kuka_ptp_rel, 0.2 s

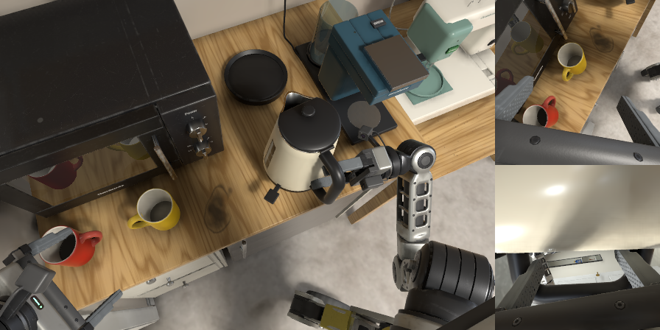R joints -15 7 72 132 114 -91 -142, 270 -349 158, 81 59 2, 5 -4 -100, 92. L joints 113 7 -99 41 139 -82 94, 565 -29 279, 0 -58 -81, -85 43 -31, 110. Torso joints 410. Camera 332 -82 790, 13 -34 -93, -93 -38 1

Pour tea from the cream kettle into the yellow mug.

R: PTP_REL {A1 1.24, A2 5.87, A3 -1.12, A4 0.42, A5 3.68, A6 -0.16, A7 5.50}
R: GRIP(110.0)
